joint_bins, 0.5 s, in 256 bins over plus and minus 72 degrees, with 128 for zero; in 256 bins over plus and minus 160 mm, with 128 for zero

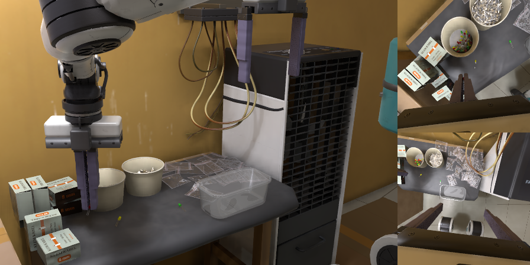R joints 91 10 -86 90 -89 93 -100, 431 18 288, 0 0 -100, 0 -100 0, 128. L joints 64 49 -86 68 -101 69 -10, 521 384 62, 1 1 -100, -51 -86 -1, 4. Torso joints 98. Camera -177 616 441, 78 -54 -32, -57 -82 1

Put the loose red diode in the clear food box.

133 144 134 145 135 134 130 255 130 122 128 158 118 138 182 0 128
